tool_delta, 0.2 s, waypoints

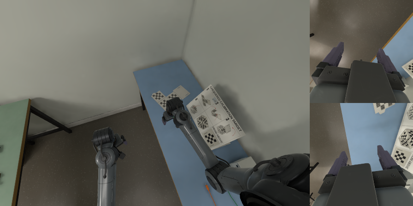R 102 787 345, 1 100 5, 89 -4 46, 86. L -208 737 154, 0 100 0, 80 0 60, 94. Base. Camera 1054, 0 86 51, 100 0 0

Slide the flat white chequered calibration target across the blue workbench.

R537531504494507523486
